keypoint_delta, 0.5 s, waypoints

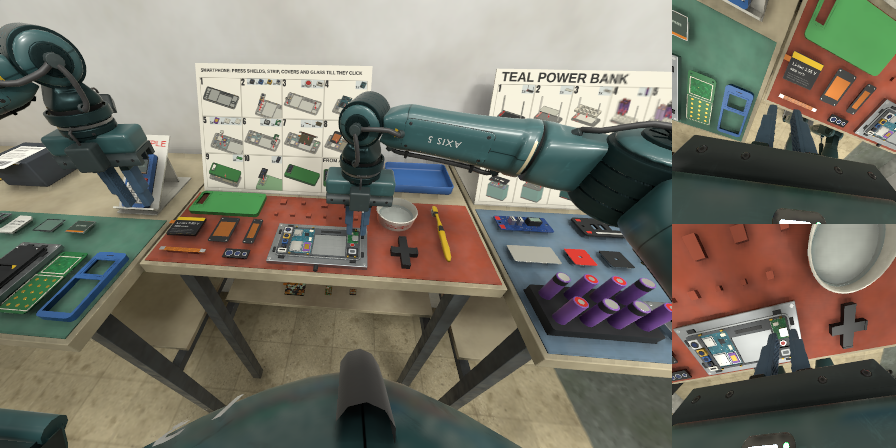R 40 340 355, 0 100 -1, 100 0 -8, 15. L -348 265 351, 0 100 -1, 99 0 11, 20. Base. Camera 387, 0 68 73, 100 0 0

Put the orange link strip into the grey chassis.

R580450483500500502500500502 L520535490491500528510500472 B500500500
